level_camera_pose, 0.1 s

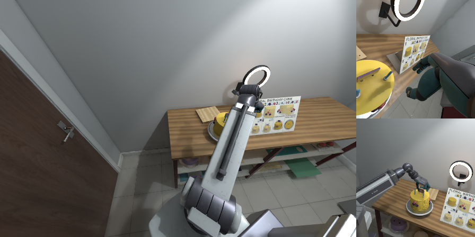R 437 502 547, 6 100 -1, 88 -5 47, 50, tips 15 15 122, 24 80 123, 6 80 123, -9 31 78, -19 33 70. Base. Camera 1655, 0 71 71, 100 0 0
R609626387506600499588495547050t500500500i500500500m500500500r500500500l500500500 B500500500

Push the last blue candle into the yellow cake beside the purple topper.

R609625387506600499588495547050l501500501
